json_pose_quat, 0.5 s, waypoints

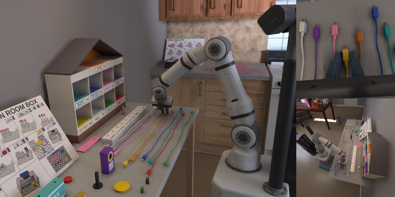R 523 -174 20, 5 -57 -82, -100 -10 0, 18. Base. Camera -14 1152 562, 42 -86 -31, -90 -43 -3
{"arm": {"position": [0.523, -0.174, 0.020], "rotation": [0.203, 0.707, -0.640, 0.221], "gripper": 0.018}, "base": [0.000, 0.000, 0.000]}

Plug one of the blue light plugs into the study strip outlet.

{"arm": {"position": [0.522, -0.166, 0.047], "rotation": [0.202, 0.711, -0.637, 0.220]}}
